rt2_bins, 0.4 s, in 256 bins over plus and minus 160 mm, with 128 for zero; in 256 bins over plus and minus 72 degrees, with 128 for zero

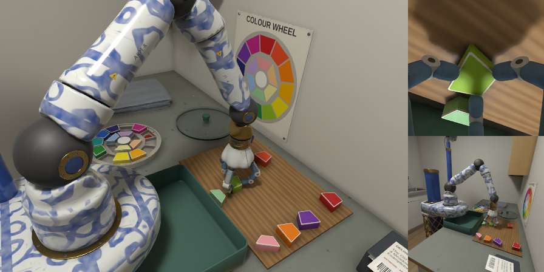R 485 45 30, 0 0 -100, -2 -100 0, 40, tips 0 -29 133, 24 14 133, -24 14 133. Base. Camera 71 -413 614, 45 69 -56, 85 -53 3

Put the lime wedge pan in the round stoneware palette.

0 128 128 135 128 128 128 211 128 131 127 126 127 126 130 127 126 128 128 128
